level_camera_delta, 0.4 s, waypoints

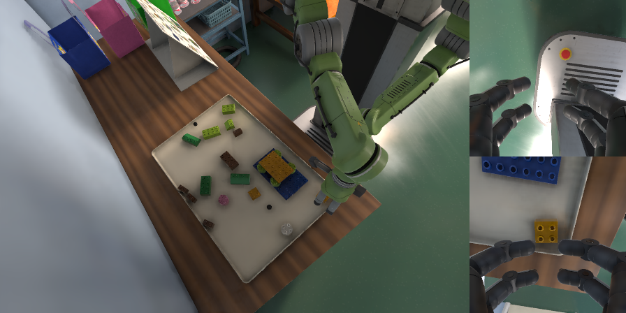R 161 700 198, -1 100 0, 65 0 76, 22, tips 18 -20 130, 18 18 129, -18 18 129, -18 -18 129. L 313 957 432, 0 100 0, -71 0 70, 40, tips 18 28 146, 18 -28 146, -18 -28 146, -18 28 146. Base. Camera 1516, -15 89 43, 99 17 0

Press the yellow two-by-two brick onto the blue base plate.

R500501501499500499502t500499501i500502501m500503501r500498501 L500500500500500500501t500500500i500499500m500499500r500501500 B500500500
